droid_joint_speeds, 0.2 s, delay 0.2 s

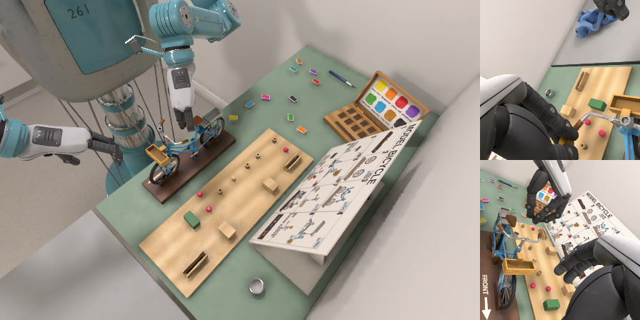R joints 8 49 -2 127 76 -73 -11, 371 -220 233, -2 23 -97, 67 73 15, 74, tips 15 2 124, 24 91 126, 7 91 125. L joints 44 13 -55 115 23 -92 34, 419 -17 214, 2 0 -100, -84 54 -1, 5, tips 13 -33 124, 24 -50 125, 6 -56 125. Torso joints 404. Base. Camera 797 -277 735, -34 43 -84, 74 67 5

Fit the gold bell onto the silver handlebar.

[0.02, -0.01, -0.02, 0.00, -0.01, -0.01, 0.01, 0.22, 0.000, 0.000, 0.000, 0.000, 0.000, 0.000, 0.000, 0.000, 0.000, -0.06, -0.11, -0.24, -0.02, -0.18, 0.01, 0.19, 1.00, 0.007, -0.005, -0.004, 0.000, 0.000, 0.000, 0.000, 0.000, 0.000, 0.000, 0.000, 0.000, 0.00]
